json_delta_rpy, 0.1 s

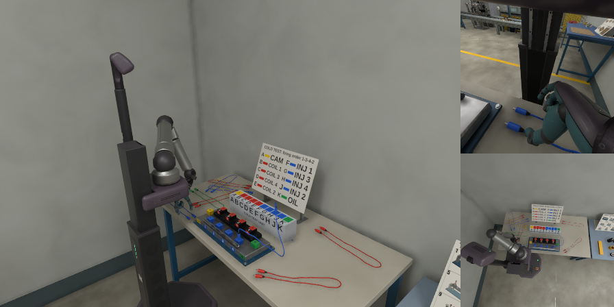R 177 67 39, -1 -50 -86, -100 3 0, 45, tips 14 6 121, 15 88 122, 7 44 74, -10 40 66, -21 39 60. Base. Camera -485 -1314 903, 56 76 -32, 79 -61 -4

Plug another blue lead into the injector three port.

{"arm": {"position": {"x": -0.8, "y": -1.5, "z": -0.1}, "rotation": {"roll": -0.1, "pitch": 0.8, "yaw": 0.0}, "grip": 0.48}}
